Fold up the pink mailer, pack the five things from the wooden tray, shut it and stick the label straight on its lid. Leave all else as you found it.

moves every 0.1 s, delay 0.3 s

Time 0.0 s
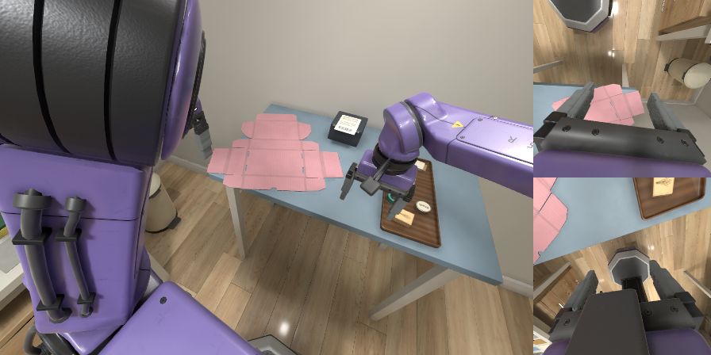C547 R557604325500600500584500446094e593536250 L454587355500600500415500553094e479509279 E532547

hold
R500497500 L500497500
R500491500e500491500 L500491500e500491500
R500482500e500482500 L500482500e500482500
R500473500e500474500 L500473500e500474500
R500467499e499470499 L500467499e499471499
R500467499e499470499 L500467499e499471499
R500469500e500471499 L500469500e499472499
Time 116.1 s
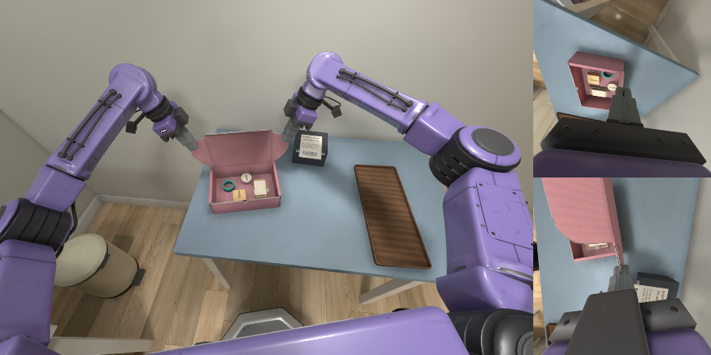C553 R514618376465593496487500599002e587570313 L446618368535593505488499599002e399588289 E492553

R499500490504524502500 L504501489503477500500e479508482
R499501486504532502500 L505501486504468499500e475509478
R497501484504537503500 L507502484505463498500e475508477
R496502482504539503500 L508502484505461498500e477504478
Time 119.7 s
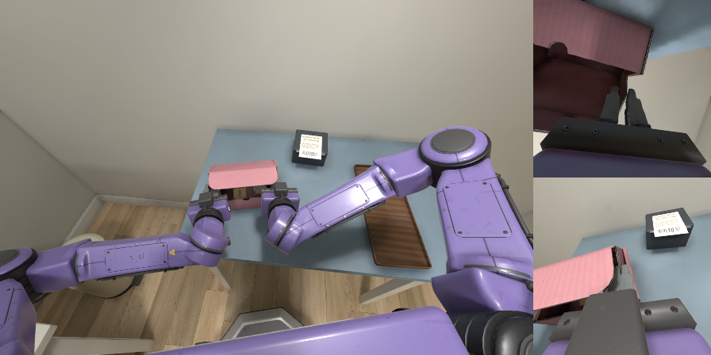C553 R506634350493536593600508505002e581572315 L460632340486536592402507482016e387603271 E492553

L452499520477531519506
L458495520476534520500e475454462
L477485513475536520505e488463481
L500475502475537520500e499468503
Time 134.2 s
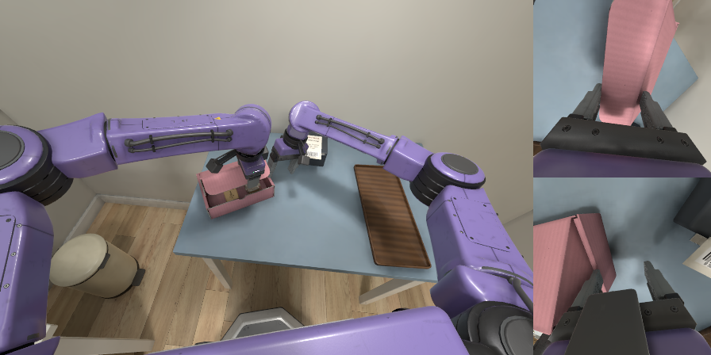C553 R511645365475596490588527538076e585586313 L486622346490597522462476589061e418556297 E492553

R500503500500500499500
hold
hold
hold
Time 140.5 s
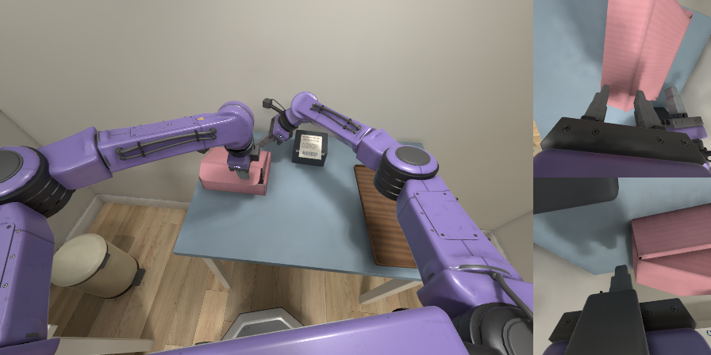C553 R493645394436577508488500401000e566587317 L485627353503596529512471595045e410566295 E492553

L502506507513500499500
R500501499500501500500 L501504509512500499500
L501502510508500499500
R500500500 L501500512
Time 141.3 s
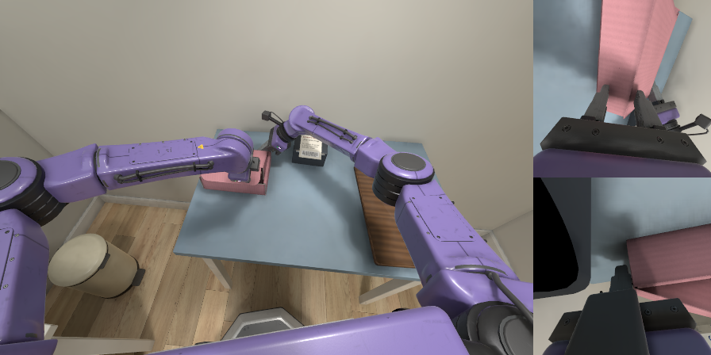C553 R493651392436577509487500401000e568589317 L485631357506587548512452587045e408569295 E492553

L502503511485500502500
hold
L501501504
hold
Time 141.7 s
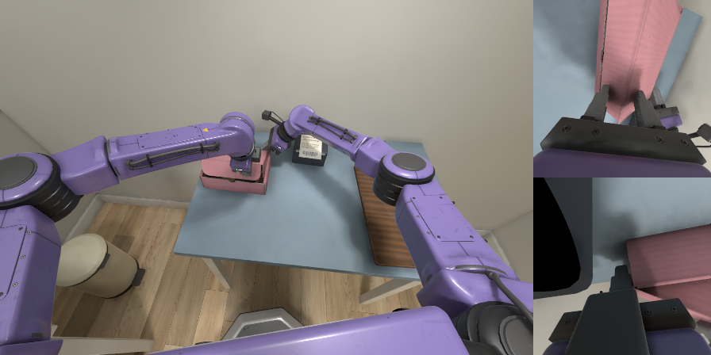C553 R493651393436577509487500401000e568589316 L486631361504594533512466593046e415569298 E492553

hold
hold
hold
L500504501503500499500
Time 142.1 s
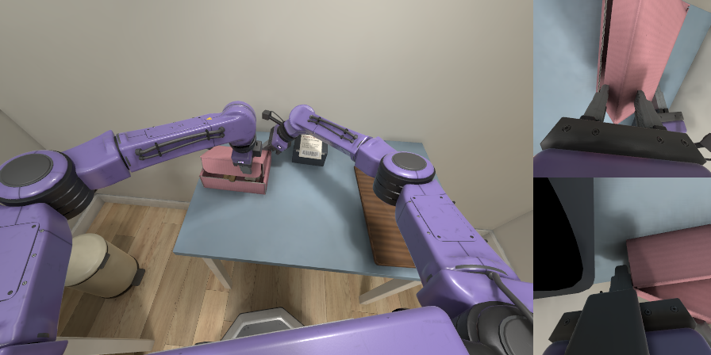C553 R493651393436577509487500401000e568589317 L486631362503596528513472595046e417569298 E492553

L500507501506501499500
L500511499510501498500
L500513497512501498500
L499514494512500498500
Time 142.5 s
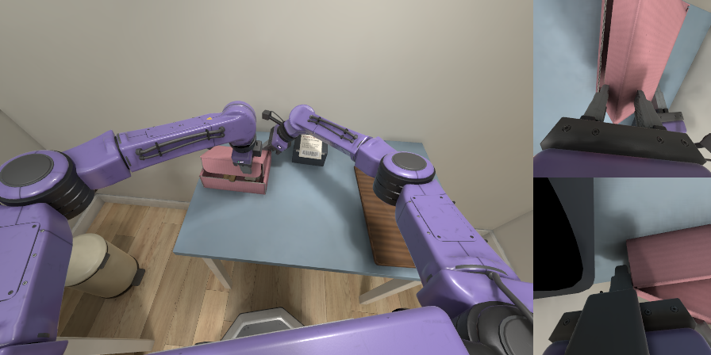C553 R493651393436577509487500401000e568589317 L486631363503596529513471595046e416570298 E492553

L499513493509500499500
L499510491497500501500e498504499
L498508488484500502507e509502503
L499507488476500503500e519504507
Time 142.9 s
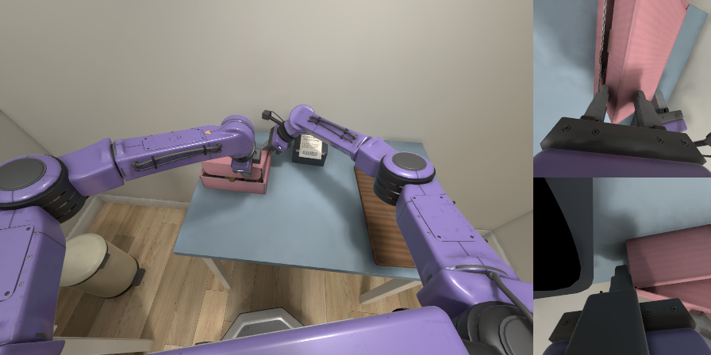C553 R493651392436577509487500401000e568589317 L486635361505591540513459591046e412571297 E492553

L499508489474500503511
L500509489476501503500
L500510490479501503500
L500511492485500502500
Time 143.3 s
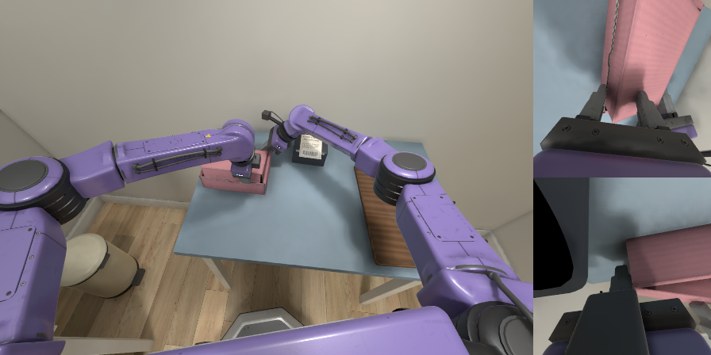C553 R493651392436577509487500401000e568589317 L485638358503596526513474596062e415572298 E492553

L500512495490500501500
L500511498
L500509499
hold
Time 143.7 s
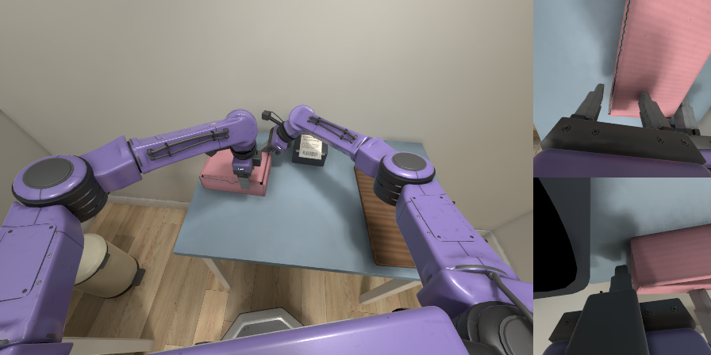C553 R492651392436577509487500401000e568589316 L485641355500600505514495599062e421574300 E492553

L500504499
hold
hold
R507487501 L501503494
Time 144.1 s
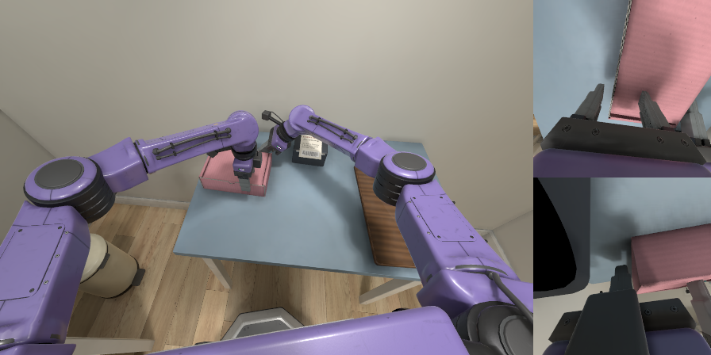C553 R493651392436577509487500401000e568589317 L485643355500600502514498599062e422574300 E492553

R516473501500501501500 L501503488
R527459498498507507500e545484495 L503503479e491500499
R535453492494514514510e563488486 L504503473e489499497
R537458483490523523506e577497474 L505503469e489499497
R536466477487530530500e582504461 L505503468e489497497
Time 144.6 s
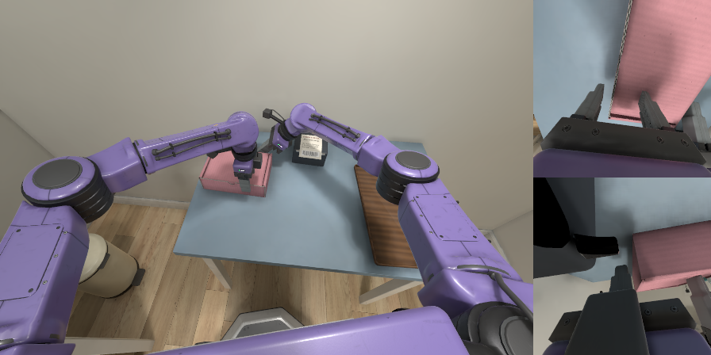C553 R495646392436576509486500401000e574585316 L485643353501600503514497599062e421574299 E492553

R535474472486534534503e578508454 L505503471e492497497
R534477471485537536509e571510447 L504501476e494497498
R535478471484537537500 L502489485e497491499
R535479473484537536504 L499477493e497488499
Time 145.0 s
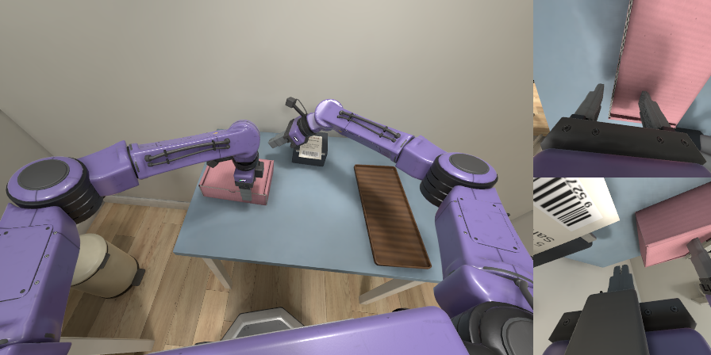C553 R506634387423560521463484408002e599585306 L487643345500600503514497599062e417573298 E492553

R532484477486533532500 L491471505
R527490482488528527500 L483473513
R522495485490524524500 L477479518499500500500
R520499489491523522503 L473484522499500501488
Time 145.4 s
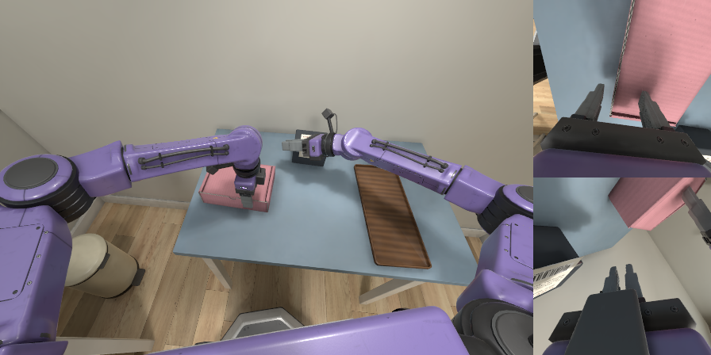C553 R517627378418533546443451434015e617589289 L487639340500600502514498599062e415570298 E492553

R519503491491522521500 L472487524
R520506492491522520500 L471490525499501500500e491501496
R521509493491523521500e496542464 L470491525500501500487e492503497
R522513493489527524500e495535468 L465491529499501500500e493504497
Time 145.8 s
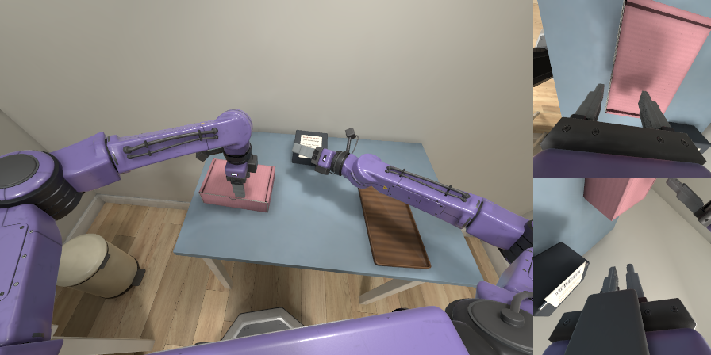C553 R524625373426518565444429456018e621598276 L480633346500600501514499599050e412567296 E492553

R523516494488530528504e493529474 L460490533500501500480e496502498
R524521493487533531500e491524482 L460490533e498502499
R524526493487536534500e489521491 L465491529500500500500
R521527493488533532500e488516500 L475494520500500501500
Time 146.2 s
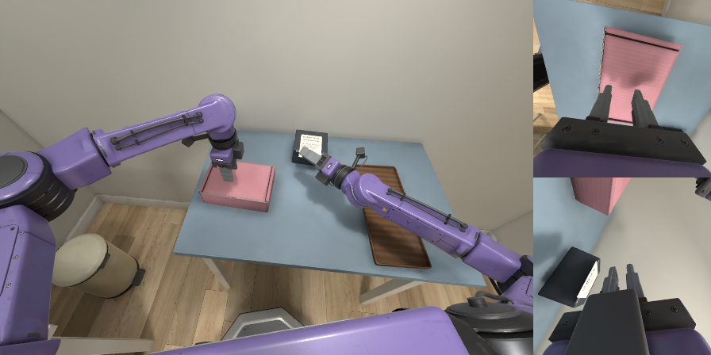C553 R531627371442511581455413479022e620609266 L470629354500600500515500599023e410568296 E492553

R517525494490528527500e489514504 L486496511
R512518495493519518500e491510504
R507511497496511510503
L499500501500500500500
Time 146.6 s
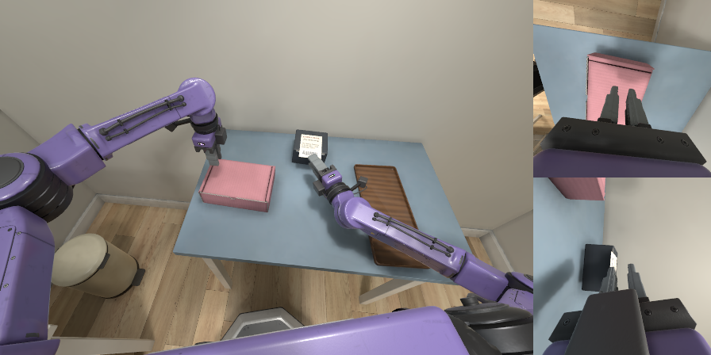C553 R538635369471508595485401504022e617615264 L460627363500600500516500599017e410568296 E492553

L500500500
hold
L500500500
hold
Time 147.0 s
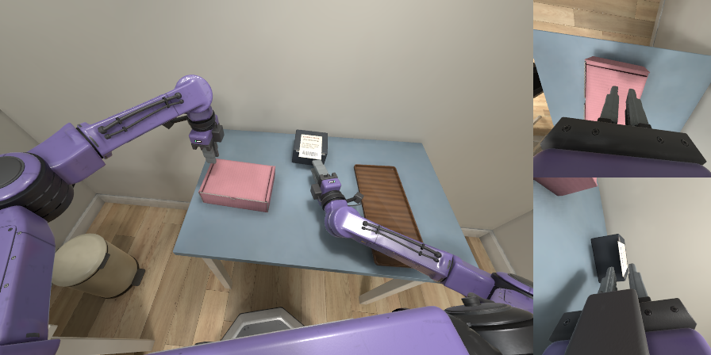C553 R540639368483510598498400510025e615617265 L459627364500600500516500599017e410568296 E492553

hold
R498500511
R496501521
R495502529
R495503530
R496502525
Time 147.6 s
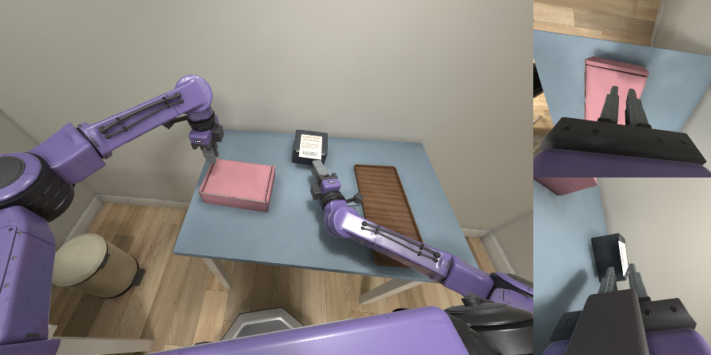C553 R540639370483510598498400510025e614618266 L459627364500600500516500599017e410568296 E492553

R497501519
R498501511
hold
hold
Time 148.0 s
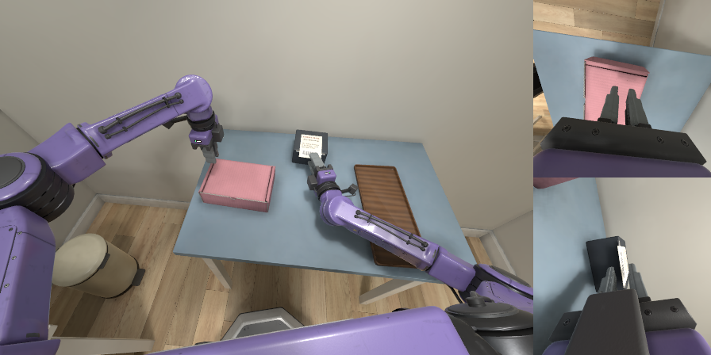C553 R539640378483510598498400510025e610620271 L459627364500600500516500599017e410568296 E492553

hold
R500499500500500500475
hold
hold
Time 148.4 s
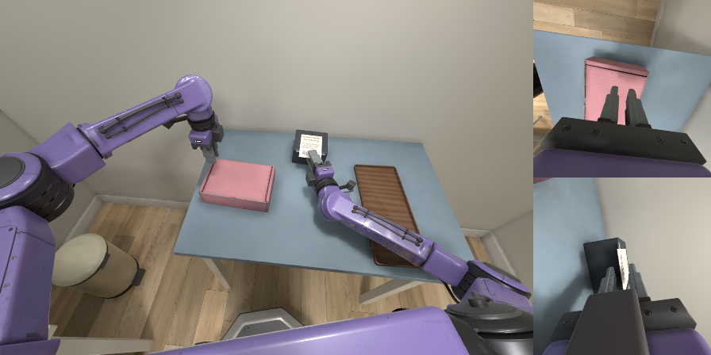C553 R538640381483510598498400510025e609620271 L459627364500600500516500599017e410568296 E492553

hold
R500502500
hold
hold
